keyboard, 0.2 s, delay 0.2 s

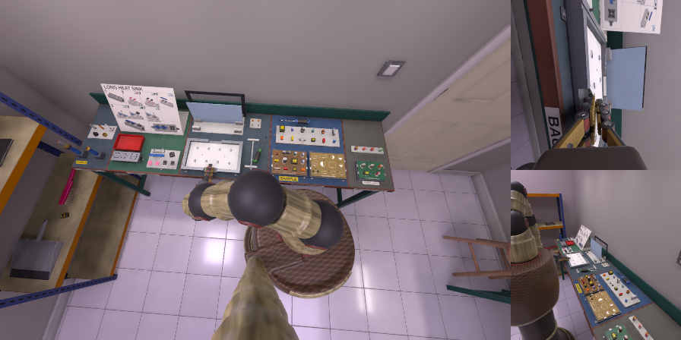R -252 1029 415, 6 26 96, 2 -97 26, 0. Base. Camera 1049, 0 93 36, 100 -1 0

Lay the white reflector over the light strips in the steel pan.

> s1 k5 z9
